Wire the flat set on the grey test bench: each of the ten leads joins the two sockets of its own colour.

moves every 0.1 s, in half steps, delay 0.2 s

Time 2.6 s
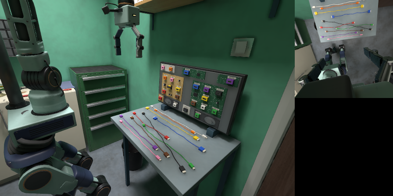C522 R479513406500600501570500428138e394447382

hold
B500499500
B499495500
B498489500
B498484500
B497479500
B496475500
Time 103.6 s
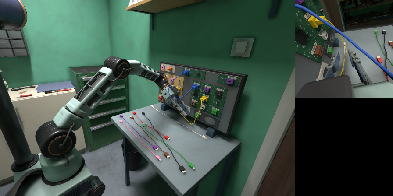C522 R559593432558562446433499426034e467525403

hold
hold
hold
hold
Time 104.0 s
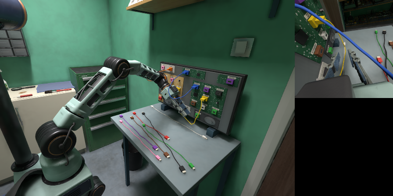C522 R559593432558562446433499426034e467525403

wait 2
Re490502509
Re481502516
Re478500519
R500500500e478500519
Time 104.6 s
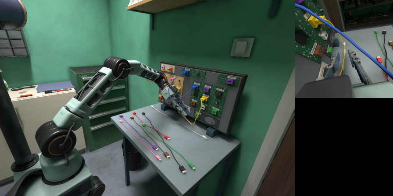C522 R559593432558562446432499426034e465525405

R489500494e477492510
R474498479e471474493
R455496466e464454476
R441494458500496500500
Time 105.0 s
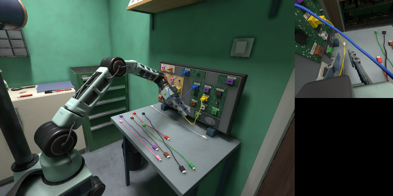C522 R557593431558562446433499426034e459522406

R432494453500492500500
R428492452500488500500
R431492457499482502500
R431492461499478502500
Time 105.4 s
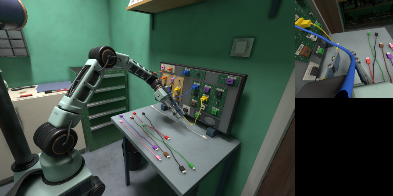C522 R544592421561561450436500423034e447509396

R437490468499472502500
R450488479499468502500
R463486490499466502500
R473484498499464502500
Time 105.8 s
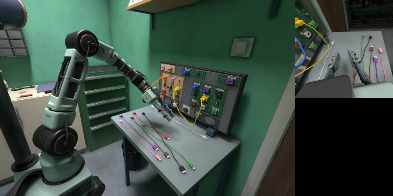C522 R530590414569562463453499412034e435497380

R476484502500464500500
R478484502500464500500
R478484502499464502500
R480482501499464502500
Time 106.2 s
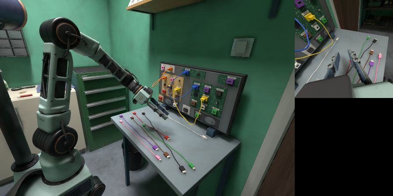C522 R524586413577561483479499402034e427493365

R480484501500464500500
R482486502500466500500
R485486501500470500500
R487490501500478500500
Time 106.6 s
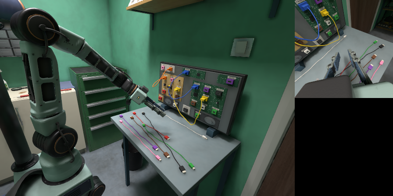C522 R519582414579562507510499400034e420491350

R491494501500486500500
hold
R500500500499498502500
hold
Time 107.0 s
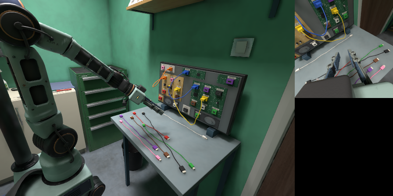C522 R517581414577561516521499402034e417491344

hold
hold
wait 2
R517502506505504504500
R532504512510508508500
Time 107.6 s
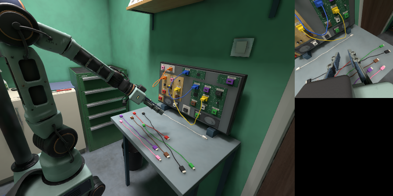C522 R517581414577562516522499402034e417491344

R536506513517512513500
R532506512523516517492
R531504509525518520500
R528504511525518520500
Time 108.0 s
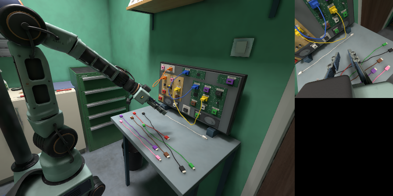C522 R523582416573566517514509401034e421491350

R526504510525518520500
R527506508525518518500
R525506507525518518500
R524506509525518518500
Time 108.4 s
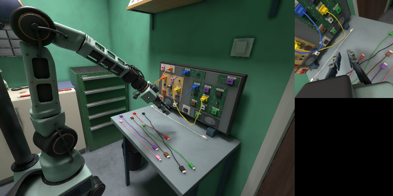C522 R529583419565573520498529404026e425491355

R524506509525518520500
R523508507525518520500
R523508507525520518500
R523508507525520518500
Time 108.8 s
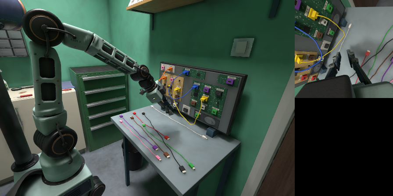C522 R535584420557578526480544413026e429492360

R523508507525520518500
R523510507525520518500
R522510508525520518500
R522510508525520518500
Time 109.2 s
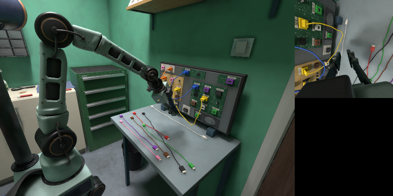C522 R540586421551580532461555427026e434493364

R522510508525518518500
R525510507525520518500
R525510507525520518500
R525512507523520517500
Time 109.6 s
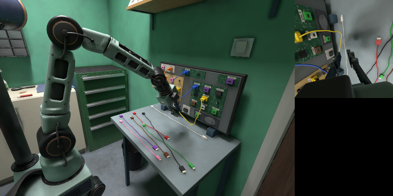C522 R545588423545580540443561445026e441495366

R527514508522520517500
R524516511520518516500
R520514510515512510500
R514514508511508506500
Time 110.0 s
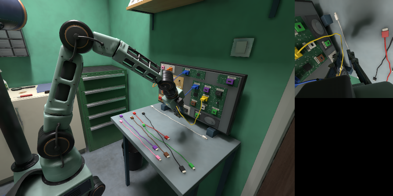C522 R551591425541578547428559465026e448498368

R509508505506504502500
R504502501502502501500
R500500500
hold
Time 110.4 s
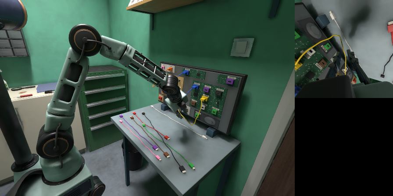C522 R554593426541576550423558473026e451499369

hold
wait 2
R503512508
R509524516
R512530519
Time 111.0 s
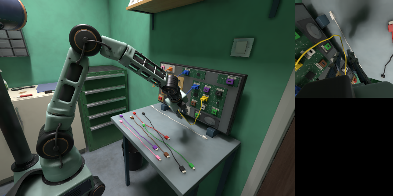C522 R554594427541576550423558473026e452499369

R513526518
R511520515
R509514510
R505508504
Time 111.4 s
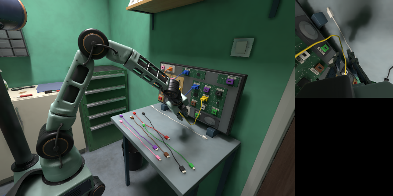C522 R557600431540576550423558473026e457502372

hold
hold
R498500499500500500474
hold
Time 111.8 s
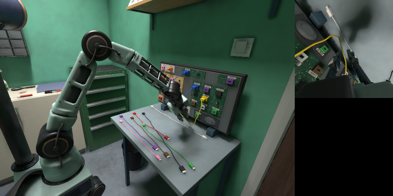C522 R557601431541576550423558473026e458503373

hold
hold
hold
hold
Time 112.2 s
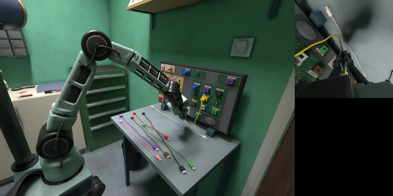C522 R557601431541576550423558473003e458503373

hold
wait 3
R490492492497500503500
R478482483496500505500
R468472477495500507500
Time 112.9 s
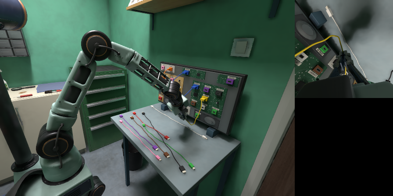C522 R557601431540577550423558473002e457502373

R465470474493500508500
R462466475492498510500
R466464477492500510500
R468460477491500512500
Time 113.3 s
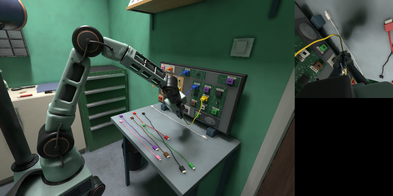C522 R550595426536580547420553471002e449498370

R469456480491500512500
R475454482491500512500
R478452483491500512500
R481450489491500514500
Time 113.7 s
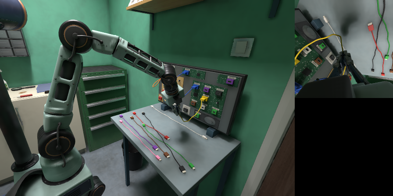C522 R543586421530586542416545468002e443496367

R485448490491500514500
R490448492491500512500
R491452495492500510500
R494464498495498509500
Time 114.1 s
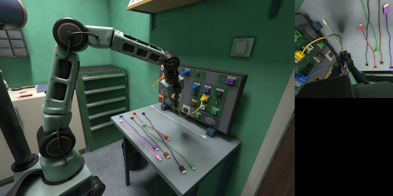C522 R539575418522591536413534466002e442496367

R498476499495498507500
R500488500
hold
hold
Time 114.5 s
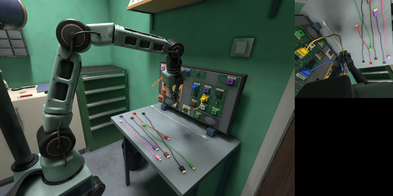C522 R538567418516593532411528464002e444496369

R500500500
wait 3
R500500500500500500523
hold
hold
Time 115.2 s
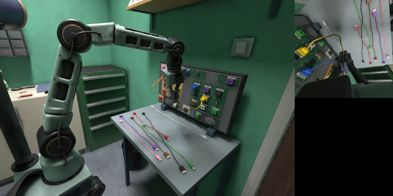C522 R538567418516593532411528464002e444496369

hold
hold
hold
R501496498
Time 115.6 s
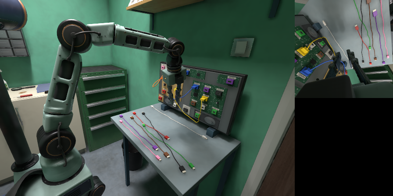C522 R538567418516593532411528464026e444496369

R499488497
R497478492
R493468489
R494464487
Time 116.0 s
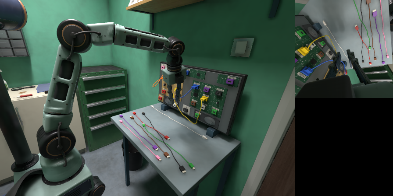C522 R538565417516593532411528464026e443496368

R494462487
R495468490
R497478492
R500490496
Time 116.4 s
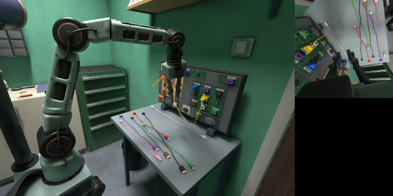C522 R536558415516593532411528464026e441495366

R499496497
hold
hold
hold
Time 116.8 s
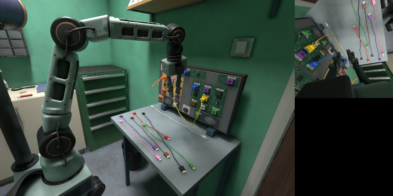C522 R536555414516593532411528464026e441495366

hold
hold
hold
hold
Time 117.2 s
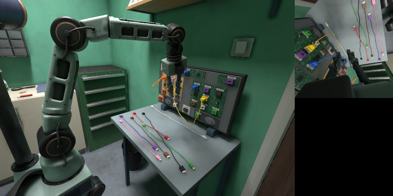C522 R536555414516593532411528464026e441495366

hold
R501502498
R504512489493498495500
R508524478482494491500
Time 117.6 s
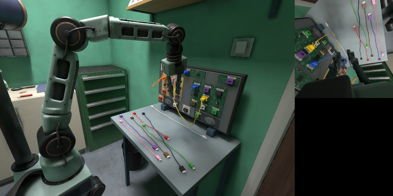C522 R536555414516593532411528464026e441495366

R513534471475492488500
R515542465471490485500
R517544461470490484500
R516544459470490484500
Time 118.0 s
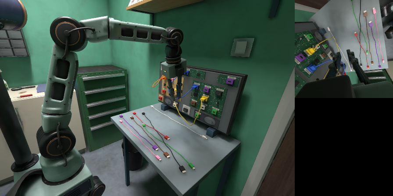C522 R538561409521596519415528456026e440495367

R517546460470490484500
R516544459470488484500
R515546461470488484500
R515546461470490484500
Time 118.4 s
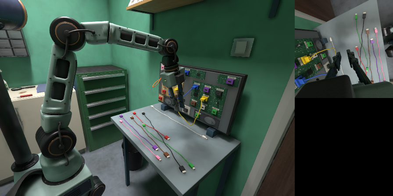C522 R542571400532595500422526443026e439495368

R517548466468490484500
R521550472468490484500
R529554485470490484500
R537556499471490485500
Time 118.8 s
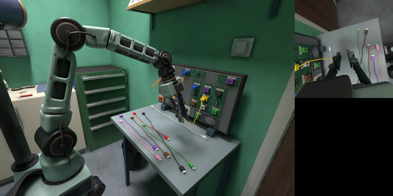C522 R546582392544588481430520431026e439496372

R540558508470488484500e520532576
R541558511470490484500
R542558514472490483500
R544554512474490484500
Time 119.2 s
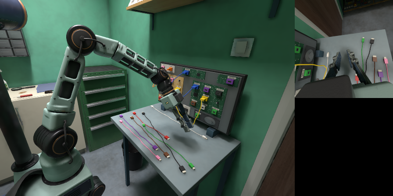C522 R553594392555576466438510422026e444502387

R547546522479492488500
R552534532484494492500
R554522539
R554512544
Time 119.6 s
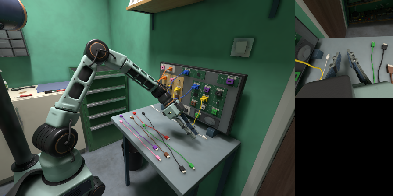C522 R565606397565563457444500417026e450515404

R552506543
R548506542
R538504536
R528502523
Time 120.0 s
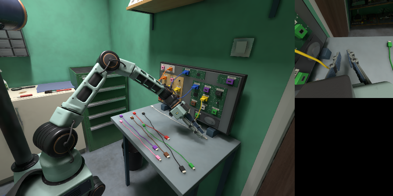C522 R575608405565562456444500417026e459524408

R515502512
hold
hold
hold
